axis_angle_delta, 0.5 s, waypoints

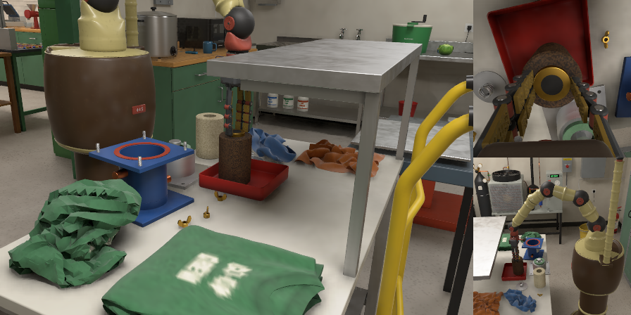R 660 -57 169, 0 0 -100, -1 -100 0, 51. Camera 1329 -1020 483, -54 78 -33, 82 57 3

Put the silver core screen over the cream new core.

position: 0.1 0.0 2.8; rotation: -0.19 0.98 0.00 0.1; gripper: 4.2
